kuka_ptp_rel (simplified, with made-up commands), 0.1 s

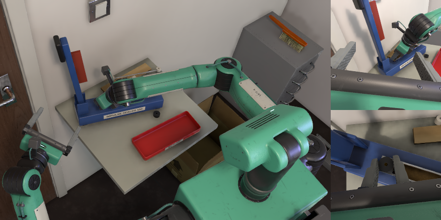R joints 82 8 -89 86 -131 74 68, 685 105 92, 57 15 -81, 26 -97 1, 27. L joints 13 35 23 127 92 -67 139, 527 314 293, 67 -74 -7, -72 -62 -31, 110. Torso joints 565. Base. Camera -94 466 1216, 45 -40 -80, -53 -84 12

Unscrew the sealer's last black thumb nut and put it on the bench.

R: PTP_REL {A1 -0.12, A2 1.89, A3 0.35, A4 0.16, A5 4.21, A6 -4.88, A7 -10.42}
R: GRIP(0.5)
